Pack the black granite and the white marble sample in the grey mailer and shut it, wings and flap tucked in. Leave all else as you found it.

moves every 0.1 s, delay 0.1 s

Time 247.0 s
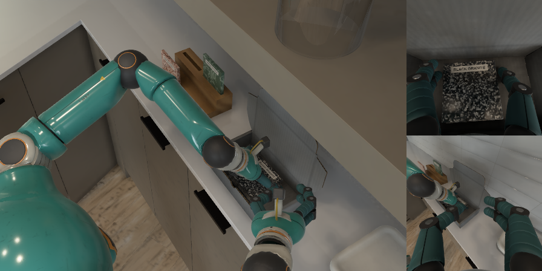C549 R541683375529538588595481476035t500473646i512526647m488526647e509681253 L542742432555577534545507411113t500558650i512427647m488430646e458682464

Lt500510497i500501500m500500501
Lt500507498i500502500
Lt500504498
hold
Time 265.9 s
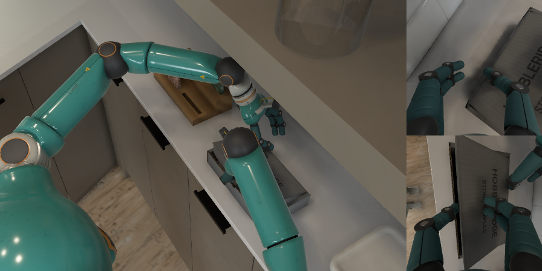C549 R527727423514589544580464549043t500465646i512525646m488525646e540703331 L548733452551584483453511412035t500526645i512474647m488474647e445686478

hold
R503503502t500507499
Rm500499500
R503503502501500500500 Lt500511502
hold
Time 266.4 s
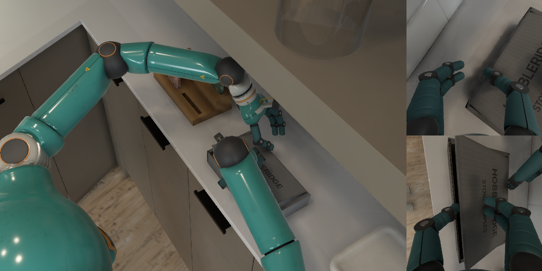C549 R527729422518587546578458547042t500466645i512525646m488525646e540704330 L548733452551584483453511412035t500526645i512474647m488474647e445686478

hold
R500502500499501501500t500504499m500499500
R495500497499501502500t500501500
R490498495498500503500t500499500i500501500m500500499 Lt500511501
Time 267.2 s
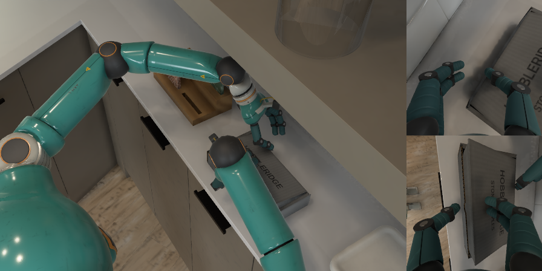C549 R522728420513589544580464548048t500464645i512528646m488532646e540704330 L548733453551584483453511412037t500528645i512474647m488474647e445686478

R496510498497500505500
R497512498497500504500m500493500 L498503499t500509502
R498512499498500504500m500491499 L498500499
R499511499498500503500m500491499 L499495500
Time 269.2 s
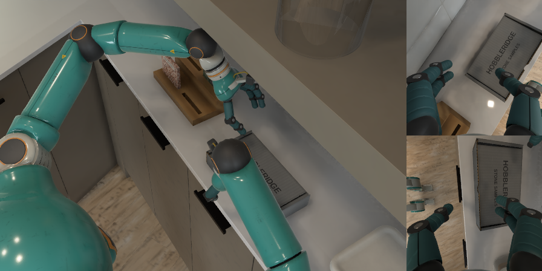C549 R518718403506592539583473550078t500452645i512547647m488547647e541699321 L528712454551584484453511413079t500548646i512453647m488453647e430677483

R497479466 L458483501
R497485476 L470488501
R499493488 L485494501
hold
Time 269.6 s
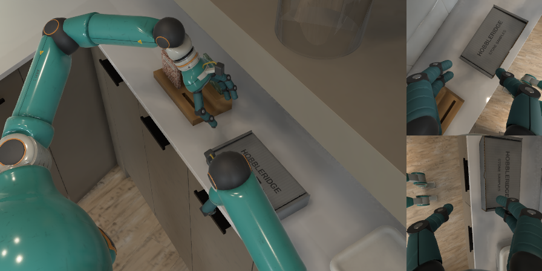C549 R516710390506592539583473550078t500452645i512547647m488547647e541694310 L512706455551584483453511413079t500549646i512452647m488453647e414675487

R501500500
hold
hold
hold
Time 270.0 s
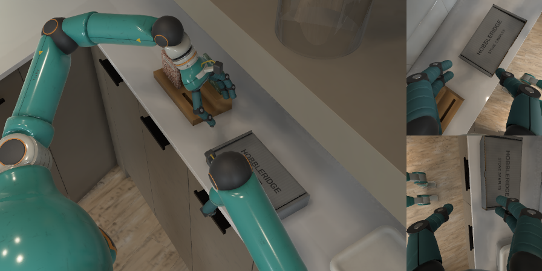C549 R516709390506592539583474550078t500452645i512547647m488547647e541693309 L512706455550585483453511413079t500549646i512452647m488453647e413675487

hold
hold
hold
hold
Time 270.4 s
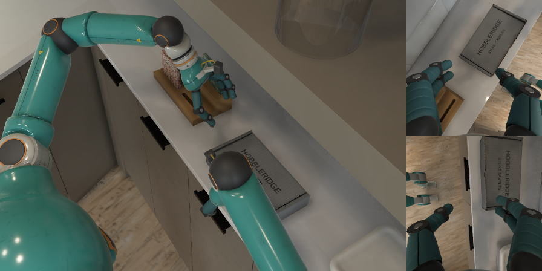C549 R517709390506592539583474550078t500452645i512547647m488547647e541693309 L512706455550585483453511413079t500549646i512452647m488453647e413675487

hold
hold
hold
hold
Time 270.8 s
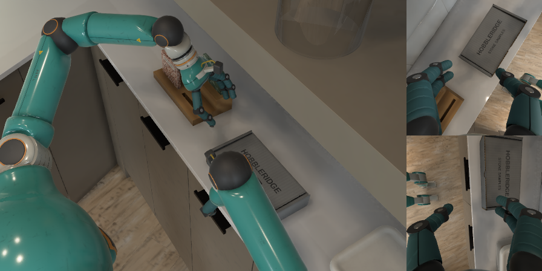C549 R517709390506592539583474550078t500452645i512547647m488547647e541693309 L512706455550585483453511413079t500549646i512452647m488453647e413675487

done
